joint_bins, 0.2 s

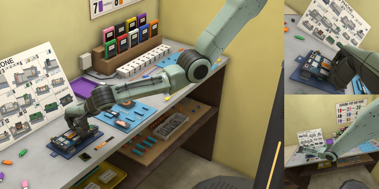R joints -58 33 55 -42 -73 77, 538 494 29, 11 -1 -99, 98 -19 11, 0, tips 21 44 126, 24 73 130, 8 53 89, -13 49 80. Torso joints 682. Camera -282 1248 874, 48 -70 -52, -82 -57 1

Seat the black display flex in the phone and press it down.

128 128 131 129 126 126 16 128 126 129 128 128 128 128 128 128 128 128 128 128
